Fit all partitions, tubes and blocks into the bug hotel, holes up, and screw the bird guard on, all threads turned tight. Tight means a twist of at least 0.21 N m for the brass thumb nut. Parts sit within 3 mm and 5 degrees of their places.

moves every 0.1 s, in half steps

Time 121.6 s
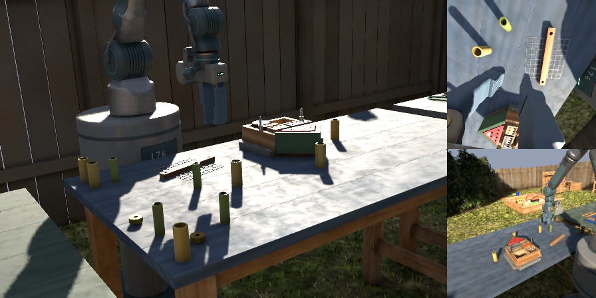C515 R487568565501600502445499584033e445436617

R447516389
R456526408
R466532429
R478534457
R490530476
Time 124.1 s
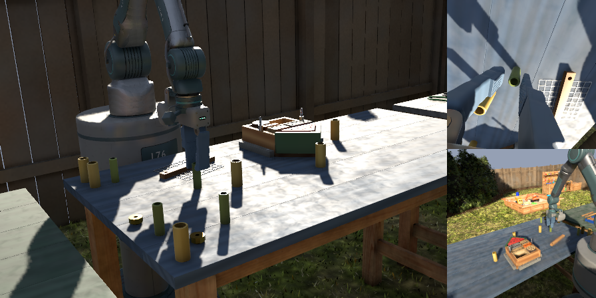C515 R476591543500600500445500584033e449449593

hold
R501498498
hold
R502496501500500500467
hold
hold
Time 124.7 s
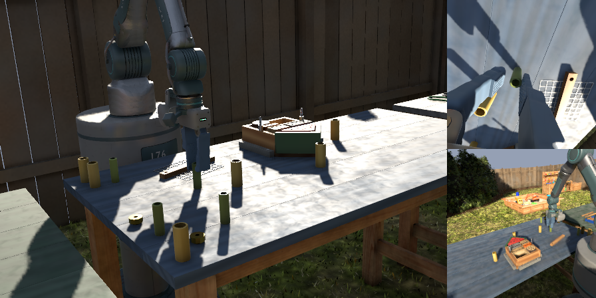C515 R477591542500600500445500584023e450449593

hold
hold
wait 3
R499480504
R501458506
R509432516
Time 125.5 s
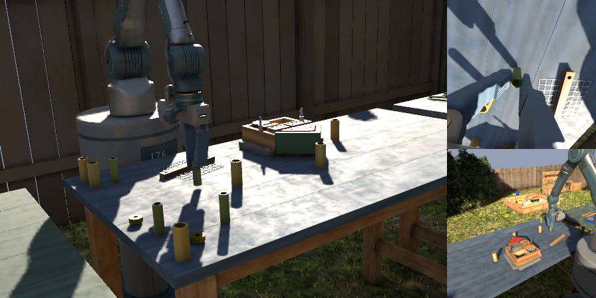C515 R477588543500600500445500584020e449447595

R518420527498500499500
R534420547
R549430564498500499500
R563448583498500499500
R573464597497500498500
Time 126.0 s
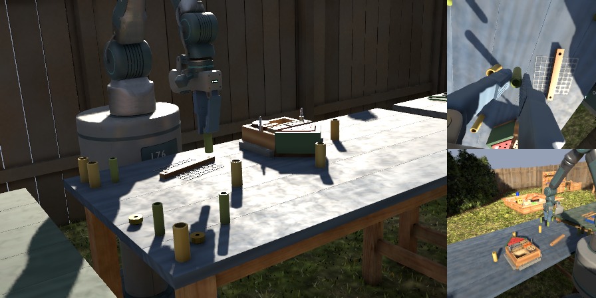C515 R487570555501600498445502584020e446438612

R579478605
R582488608498500496500
R584496609499500494500
R584500609499498494500
R582500607498498496500
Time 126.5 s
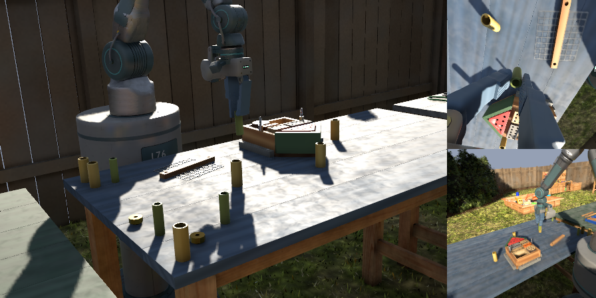C515 R507567582503600494445506583020e451435625

R582498608498500496500
R582498608498500496500
R582500608499500494500
R584500609498500496500
R584500609498500496500
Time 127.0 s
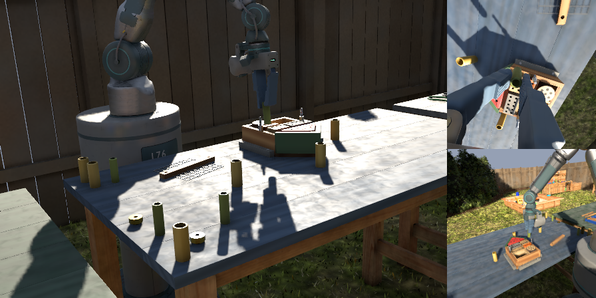C515 R528567609505599491445511583020e459437636

R582500608
R578502603501498496500
R569504591501498496500
R559508578499500497500
R544510556
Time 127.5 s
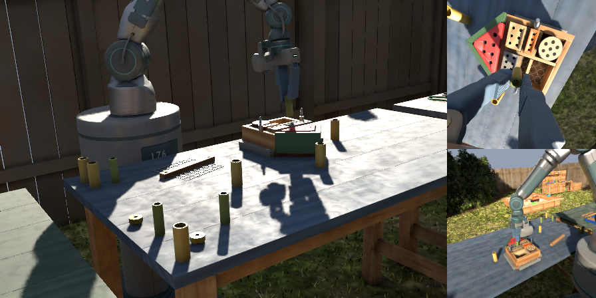C515 R547568634507599489445513583020e471441645

R530512537
R514514519
R504514508
R497512501
R497508501
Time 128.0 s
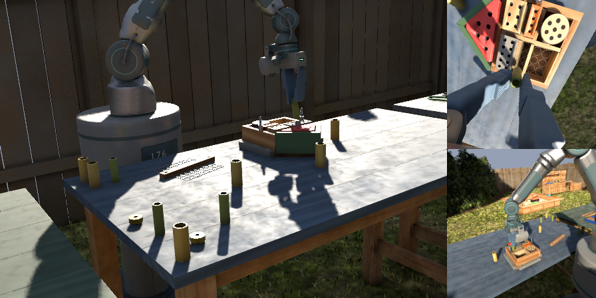C515 R551572639507599489445513583020e475444647

hold
hold
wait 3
R497498498
R495498497
hold
